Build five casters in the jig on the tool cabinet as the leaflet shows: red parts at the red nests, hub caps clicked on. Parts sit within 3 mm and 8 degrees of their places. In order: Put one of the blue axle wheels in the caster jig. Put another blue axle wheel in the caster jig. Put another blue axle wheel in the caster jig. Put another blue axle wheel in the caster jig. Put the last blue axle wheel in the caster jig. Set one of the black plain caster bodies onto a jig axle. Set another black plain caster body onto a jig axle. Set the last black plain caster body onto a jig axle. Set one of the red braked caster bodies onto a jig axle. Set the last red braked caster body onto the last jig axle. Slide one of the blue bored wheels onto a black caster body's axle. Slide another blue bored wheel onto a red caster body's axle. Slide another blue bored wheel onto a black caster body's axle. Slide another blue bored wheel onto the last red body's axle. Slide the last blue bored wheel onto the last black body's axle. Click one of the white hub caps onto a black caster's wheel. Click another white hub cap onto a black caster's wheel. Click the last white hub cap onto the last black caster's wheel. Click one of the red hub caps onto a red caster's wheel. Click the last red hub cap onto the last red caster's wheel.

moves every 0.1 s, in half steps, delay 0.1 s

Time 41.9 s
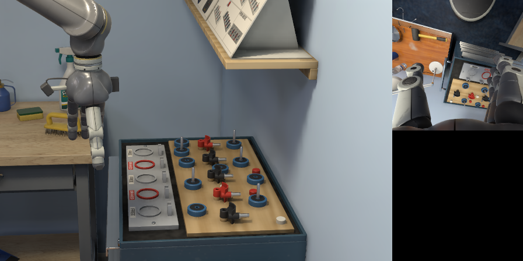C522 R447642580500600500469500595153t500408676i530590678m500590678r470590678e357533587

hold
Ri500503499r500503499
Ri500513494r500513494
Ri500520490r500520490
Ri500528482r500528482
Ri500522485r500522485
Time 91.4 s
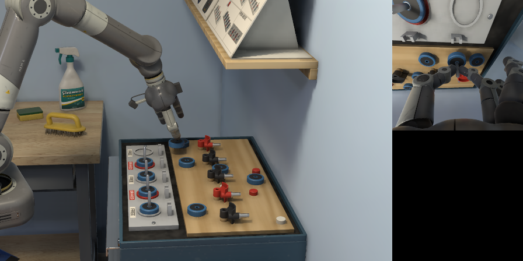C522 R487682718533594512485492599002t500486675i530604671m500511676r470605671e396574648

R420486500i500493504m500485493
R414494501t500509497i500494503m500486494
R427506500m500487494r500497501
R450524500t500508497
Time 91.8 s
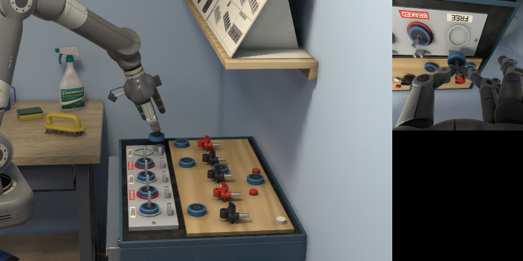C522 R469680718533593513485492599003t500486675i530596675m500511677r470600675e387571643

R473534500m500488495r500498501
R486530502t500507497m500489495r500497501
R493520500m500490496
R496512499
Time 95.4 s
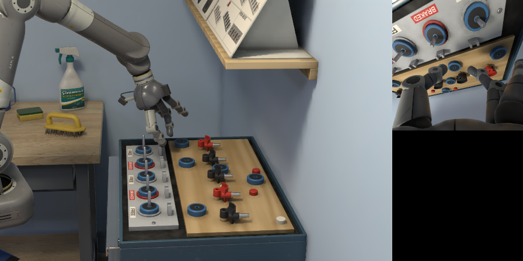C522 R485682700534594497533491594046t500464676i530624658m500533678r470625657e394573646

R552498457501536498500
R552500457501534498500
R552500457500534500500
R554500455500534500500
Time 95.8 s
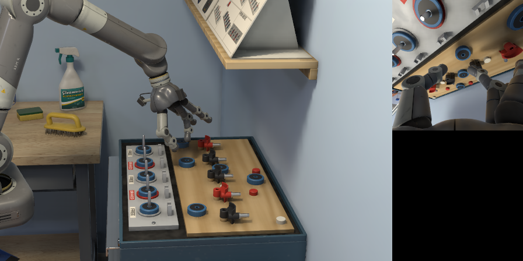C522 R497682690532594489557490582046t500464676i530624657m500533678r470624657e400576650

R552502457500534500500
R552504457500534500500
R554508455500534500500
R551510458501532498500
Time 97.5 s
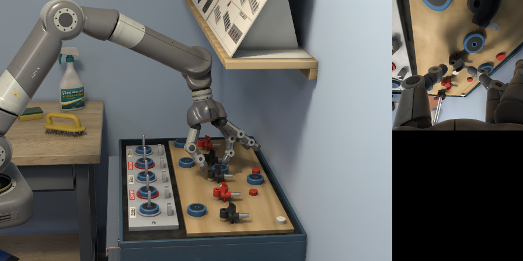C522 R519690671520595474592491538046t500464676i530624657m500534678r470624657e419588659

R500522497
R498514499
R500506500
R500502500
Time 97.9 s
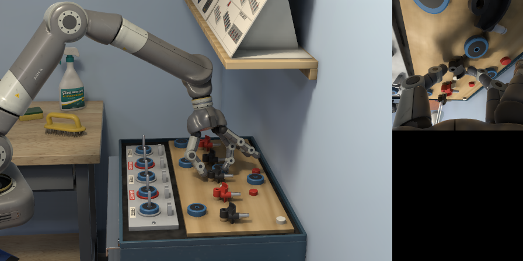C522 R519695671520595474592491538046t500464676i530624657m500533678r470624657e420589660

hold
hold
Rt500505500m500496500
hold
Rt500505500m500496500
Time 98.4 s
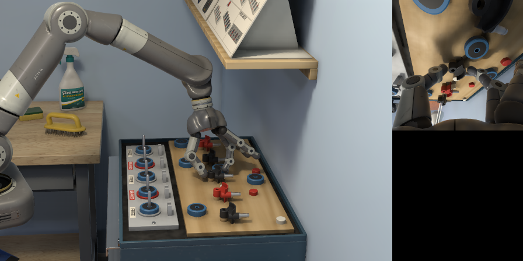C522 R519695671520595475592491538041t500467676i530624657m500531678r470624657e420589660

Rt500504500m500496500
Rt500504499i500499501m500494499
Rt500512496i500494505m500482494r500497503
Rt500519493i500493506m500472489r500492506
Rt500517494i500492506m500475491r500491507
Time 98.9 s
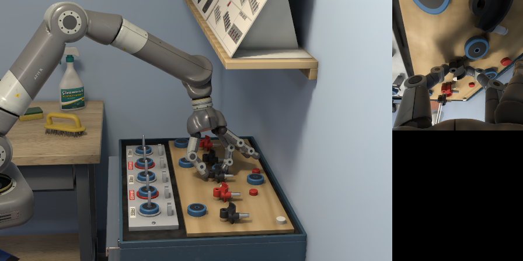C522 R519695671520595474592491538034t500470675i530620660m500527677r470621660e420589660

R500496500t500517495i500492506r500490508
R500488500i500492506m500477492r500494504
R500478500t500516495i500492505
R500472500i500492505m500477493r500498501
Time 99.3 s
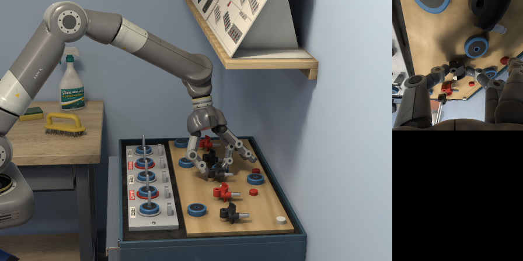C522 R519693671520595474592491538034t500470675i530611667m500527677r470609669e419588659

R493468492t500515496i500492505m500478493r500495503
R481466478i500492505r500494504
R467468460t500514496i500492505m500478493
R455468444i500492504m500479493r500496502
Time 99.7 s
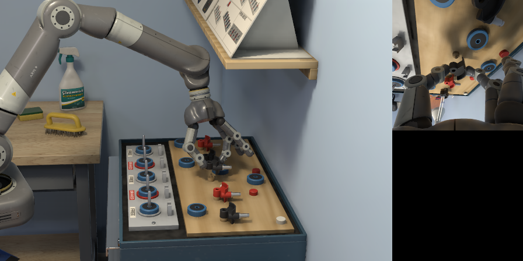C522 R515686667521595475592490538034t500470675i530602673m500528677r470604673e414583655

R448472433t500513496i500494503m500480494r500499500
R443478430i500496502m500481494
R443482430t500512496i500497501r500498501
R444484428r500496502
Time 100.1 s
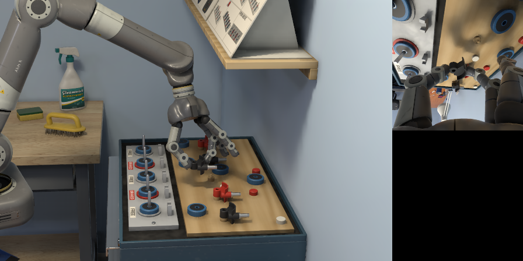C522 R503680651521595475592490539034t500470675i530596676m500528677r470602673e402575645

R442486427
R441488428t500512497r500497501
R443488430m500482495r500497501
R443490430r500497501
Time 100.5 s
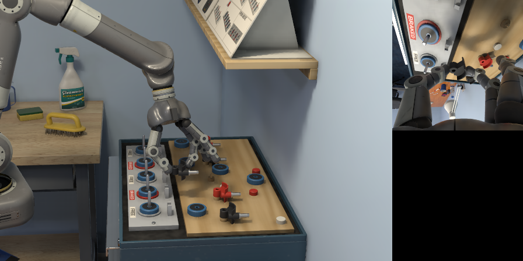C522 R491678635521594475592490539034t500470676i530594676m500528677r470598675e389570634

R446496435r500497501
R456502442
R465508456499500502500t500511497m500483495
R476510472t500510497m500484495
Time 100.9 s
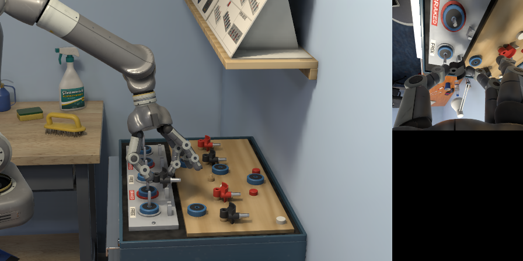C522 R481678623521595475592490539035t500470676i530594676m500528678r470595676e379568626

R486506482
R493504490m500485495
hold
hold
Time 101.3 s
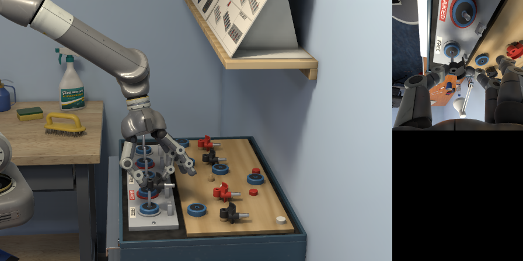C522 R479679620521594475592490539035t500470676i530594676m500528678r470595676e378568625

R500500500
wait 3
R497506500500498500500
R496512499
R497516498500498500500m500484495
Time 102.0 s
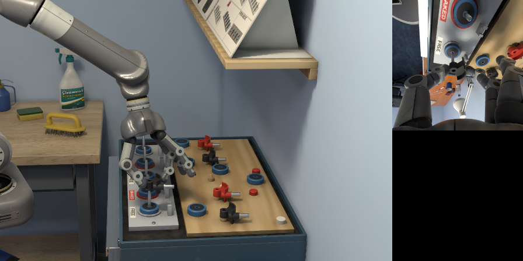C522 R478680620521595475591491540035t500470676i530594676m500528678r470595676e378568625

R500520500
R500530500
R500538500
R500538500
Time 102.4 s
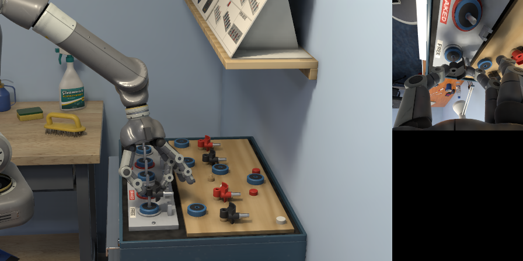C522 R478687620521595475591491540035t500470676i530594676m500528678r470595676e381568627

R500534500
R500526500
R500516500
R500508500
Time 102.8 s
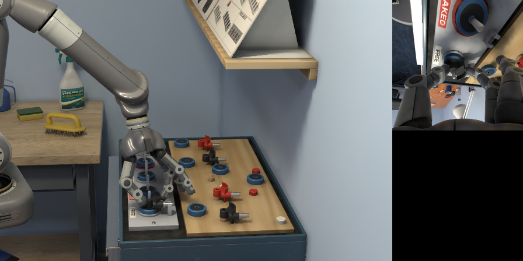C522 R478693620521595475591491540035t500471675i530594676m500528678r470595676e385569629

hold
hold
R500502500t500505499m500491498
R500500500t500499500m500499500
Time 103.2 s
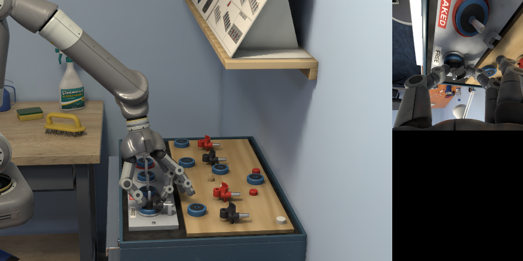C522 R478693620520595475591491540035t500471675i530594676m500528678r470595676e385569629

R500498500t500498500m500501500
R500494500t500497500m500502500
R498482499t500496500m500503500
R500468500m500503500
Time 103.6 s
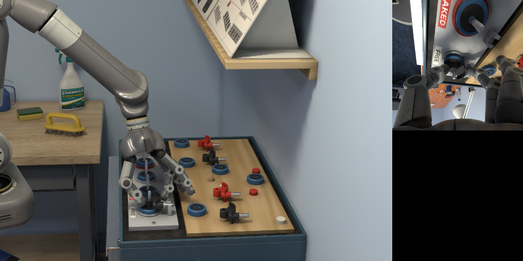C522 R478691620521595475591491540040t500468676i530594676m500531678r470595676e383569628

R506454499t500497500i500506497r500505497
R514446498t500498500i500518491r500516491
R532448494500500500500i500520489m500501500r500517491
R554458491t500499500i500519488r500522487
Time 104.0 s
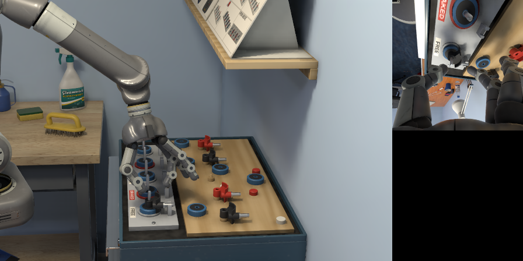C522 R481680619521594475591490540045t500465676i530609669m500533678r470607670e380568626

R577484488500500500500t500499500i500512491r500516489
R592508484i500510492r500511491
R596518482i500507494r500506495
R596520482
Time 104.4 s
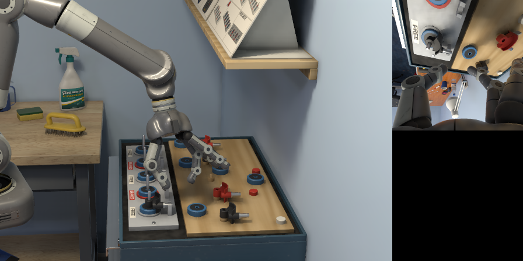C522 R500680616520595475591491540046t500464676i530622659m500534678r470623659e397572634

R596520482501498498500r500502498
R595520484
R581520486
R564518488
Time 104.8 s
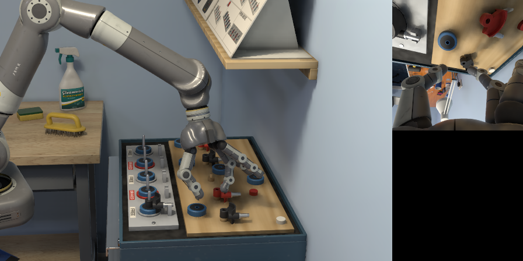C522 R520684613520595476591491541046t500464676i530624657m500534678r470624657e416580638

R543514492
R525510496
R511506498500498497500
R503500500
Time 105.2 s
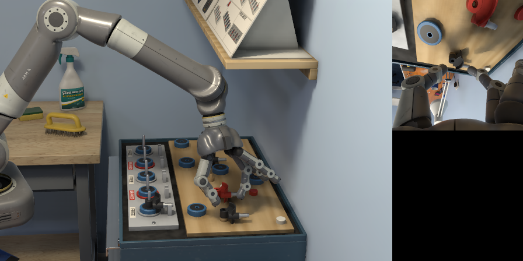C522 R527687612521595476591491541046t500464676i530624657m500534678r470624657e421583639

hold
hold
hold
R498514499501504498500
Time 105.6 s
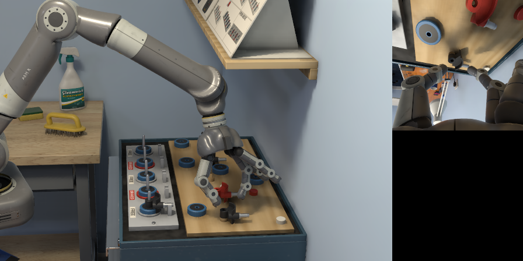C522 R527686612521595476591490541046t500464676i530624657m500534678r470624657e421583639

R497528498501508498500
R497534498500506500500
R497530500
R499522502
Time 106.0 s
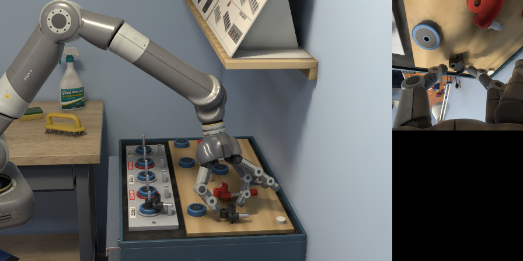C522 R526693611521595475592490538046t500464676i530624657m500534678r470624657e423585640

R500514500
hold
hold
hold
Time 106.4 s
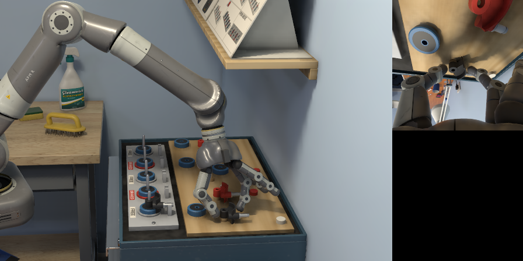C522 R526695611521595475592490538046t500464676i530624657m500534678r470624657e424585640

Rt500505500m500495500
hold
Rm500495500
Rt500504500m500496500
Rt500505499i500498501m500492498r500498502
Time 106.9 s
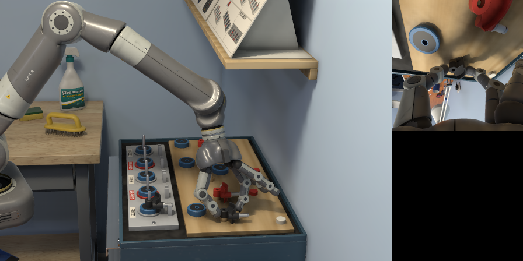C522 R526695611521595475592490538038t500468676i530624657m500529678r470624657e424585640

Rt500512497i500494505m500481494r500494505
Rt500516494i500493506m500474490r500493506
Rt500515495i500492506m500478492r500492506
R500496500i500492506m500479493r500492506
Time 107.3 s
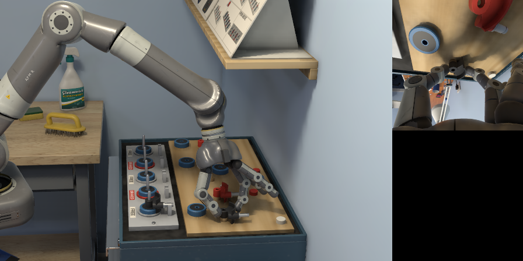C522 R526695611521595475592490538034t500470675i530618663m500527677r470618662e424585640

R500488500t500513497i500492506m500480494r500492506
R500480500i500492505m500481494r500492505
R500472500t500512497i500492505r500492505
R493468510i500492505m500482495r500492505
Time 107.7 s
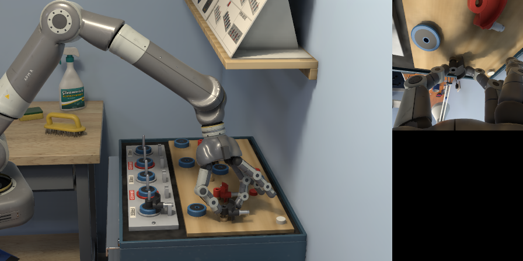C522 R526691611521595475592490538034t500470676i530608670m500527678r470608669e423584639

R479466524t500511497i500492505m500483495r500492505
R462468541t500510497i500492505m500484495r500492505
R447470558m500485495r500492504
R440476567t500509498m500486496
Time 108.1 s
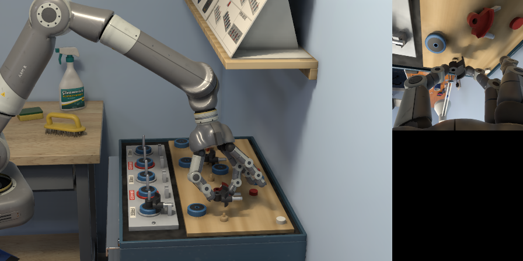C522 R519684620521595475592489538034t500470676i530599675m500527678r470599674e413579641

R436482569i500499500
R436486569r500497501
R437488570m500487496
R436488572i500498501
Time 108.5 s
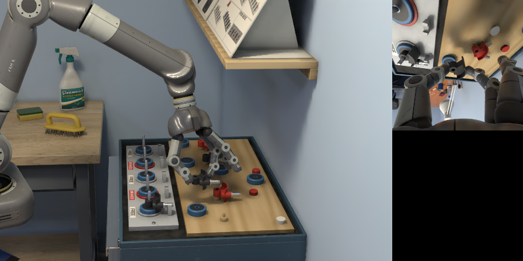C522 R504680635522594475592489538035t500469676i530598675m500527678r470595676e400574641

R434488571t500508498i500497501
R434488571m500488497
R437490570
R436492572
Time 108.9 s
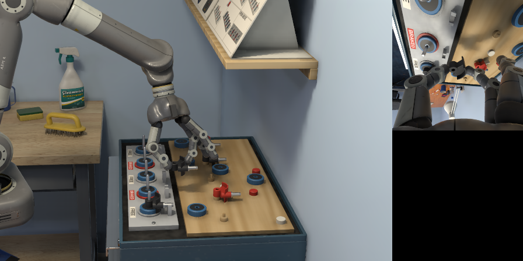C522 R490678651522594475592489538035t500470676i530595676m500527678r470594676e390571639

R434494571
R441498566499498502500
R450504557m500489497
R460510543t500507498
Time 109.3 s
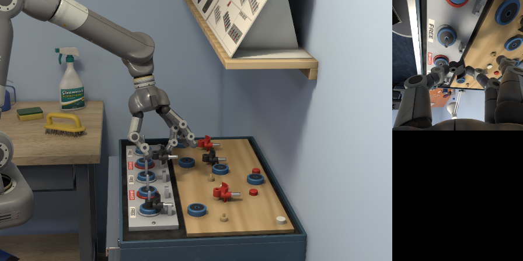C522 R477677665522594475592489539035t500470676i530595676m500528678r470594676e385569637

R474510528
R485508516
R493506510
R496504505502500501500
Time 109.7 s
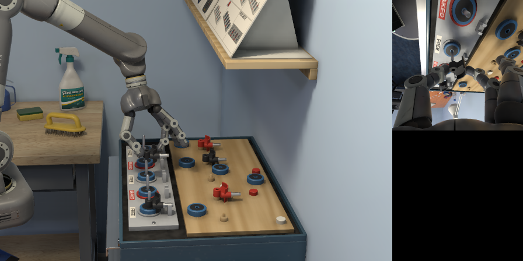C522 R473679669522594475592490539035t500469676i530595676m500528678r470594676e384570638

hold
hold
hold
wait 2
R500506500498500499500
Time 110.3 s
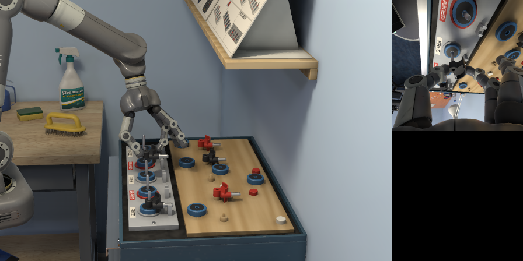C522 R472680670521595475592490539035t500469676i530595676m500528678r470594676e384570638

R500512497
R500516497497498500500
R501518498
R500528500
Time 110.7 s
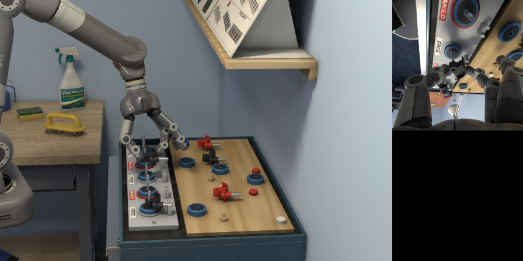C522 R473683669521594474591490540035t500469676i530595676m500528678r470594676e386570640

R500536500
R500536500
R500532500
R500524500501500498500
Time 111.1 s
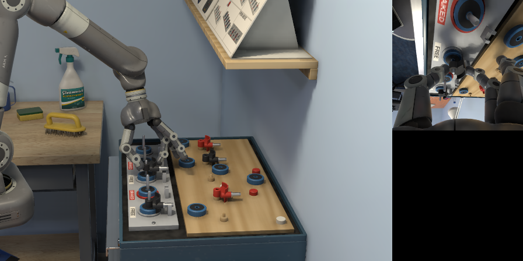C522 R473691669521594474591490540035t500469676i530595676m500528678r470594676e388571643

R500516500
R500508500
hold
R500502500
hold
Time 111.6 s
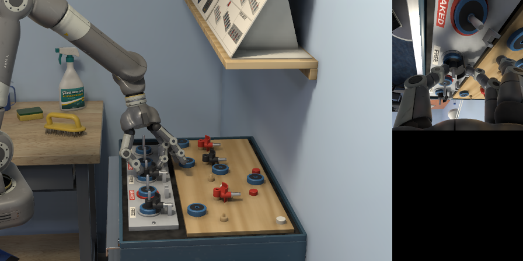C522 R473693669522594474591490539035t500470676i530595676m500528678r470594676e389571644

Rt500506498m500491497
Rt500502499m500497499
R500500500t500499500m500501500
R500498500t500497500m500502500
R500492500t500496500m500503500
R500480500t500495500m500504500
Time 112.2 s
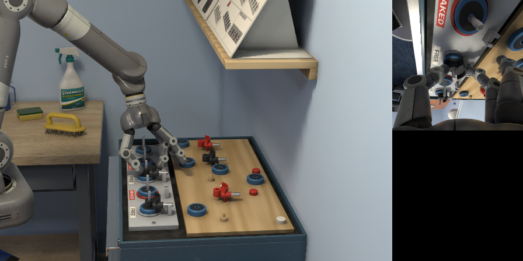C522 R472692669522594474591490539039t500468676i530595676m500530678r470594676e389571643

R500470500t500497500i500514492m500504500r500514493
R502458501i500517491r500517491
R508448506i500517490r500517490
R520444513i500515490r500516489
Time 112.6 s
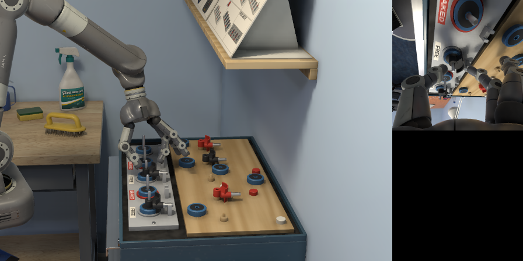C522 R473685670522594474591489540046t500464676i530608669m500534678r470607670e386570640

R533448522i500513490r500514490
R551474536499498502500i500511492r500511492
R566504549i500507494r500506495e546522562
R572518554500496500500e553530570
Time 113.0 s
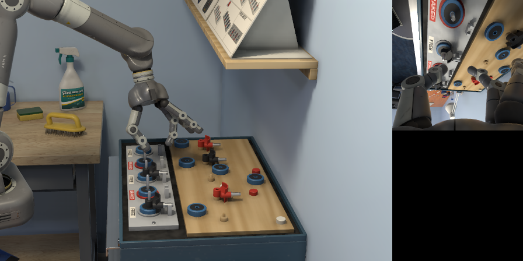C522 R481676676522594474591490540046t500464676i530623658m500534678r470623658e392573647

R572520554r500501499
R573518550501496498500i500504496r500503497
R574518551i500505496
R572518554503496500500r500503497
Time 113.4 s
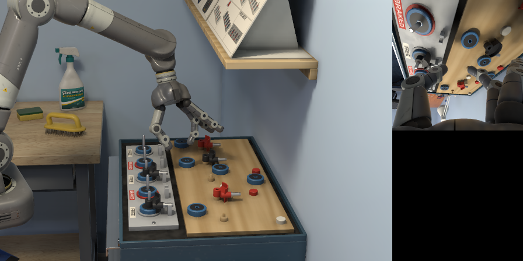C522 R498681688522594475590491542046t500464676i530620661m500534678r470622659e404581661

R572518551i500505496r500503497
R562518541i500501499
R549518534501498498500
R532514524501496498500i500500499
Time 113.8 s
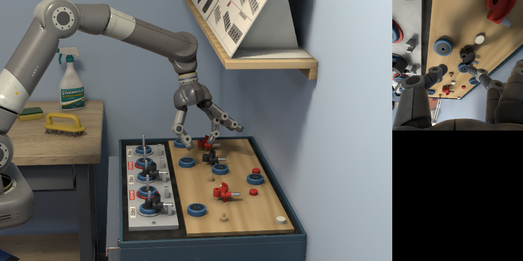C522 R512685698521595475590491543047t500464676i530624658m500534678r470622659e416591669

R519510514
R509506504i500503497
hold
hold
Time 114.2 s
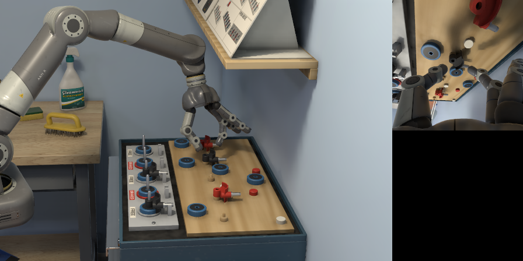C522 R515687701522594476589491545047t500464676i530621660m500534678r470622659e418593671

R500498500
Ri500504496
hold
hold
R501514498500508500500
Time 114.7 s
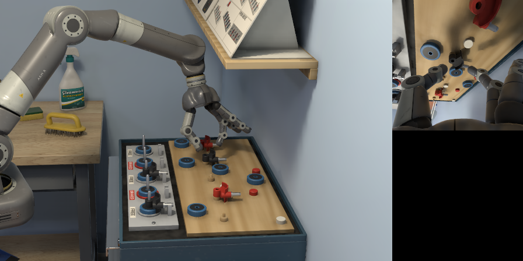C522 R515686701522594476589490545047t500464676i530622659m500534678r470622659e418593670

R501528498500516500500
R503534500500512500500
R500530500
R498522499
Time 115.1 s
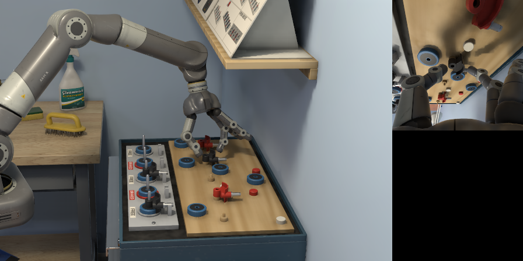C522 R516693701520594474592490538047t500464676i530622660m500534678r470622659e420596673

R500514500
hold
hold
hold
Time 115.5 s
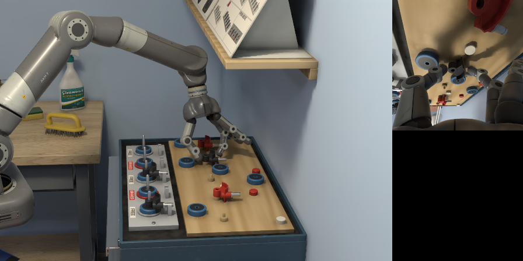C522 R516695701521594475592490538047t500464676i530622660m500534678r470622659e420597673

Rt500504500i500503497m500495500r500503498
hold
Rt500504500m500495500
Rt500504500m500496500
Rt500501500i500503497m500496499
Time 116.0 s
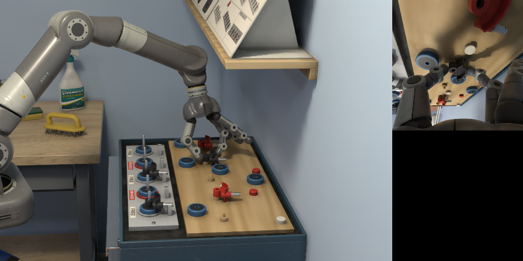C522 R516695701521594475592490538039t500468676i530621660m500529678r470624657e420597673

Rt500508498i500501499m500486496r500495504
Rt500515495i500497502m500476491r500493506
Rt500516495i500494505m500476491r500493506
R500496500t500517495i500493505m500477492r500492506
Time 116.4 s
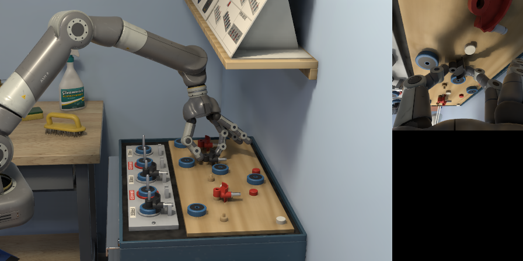C522 R516695701521594475592490538034t500469675i530617664m500526677r470620661e420597673

R500488500t500515496i500495504m500479493r500492506
R500478500i500496503m500480493r500492506
R498472499t500514496i500494504r500492505
R490470503t500513496i500497502m500481494r500492505
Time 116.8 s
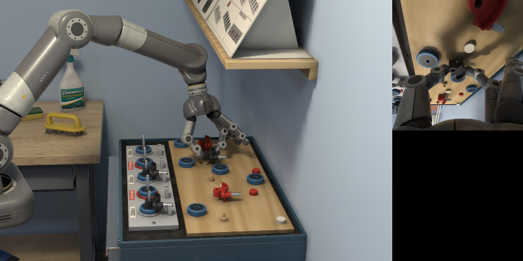C522 R516692701521594475592490538034t500469675i530611669m500526677r470611668e419596672

R476468509r500492505
R454468518i500499501m500482494r500492505
R434466525r500492504
R424470528500500500500
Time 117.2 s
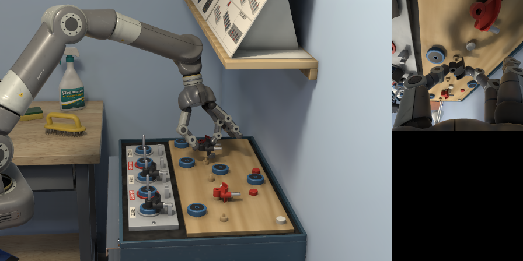C522 R508685704521595475592490538034t500469675i530607671m500527677r470602673e412590671

R421476528t500512497i500501500
R420482530m500482495r500497501
R419484532
R419486532m500483495
